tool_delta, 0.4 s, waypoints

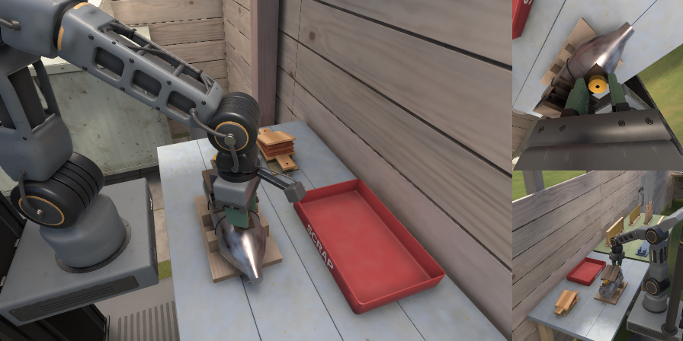R -30 396 352, 1 100 0, -29 0 -96, 33. Camera 564, -1 64 77, 100 1 0

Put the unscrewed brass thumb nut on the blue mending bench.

R500500501499500585500
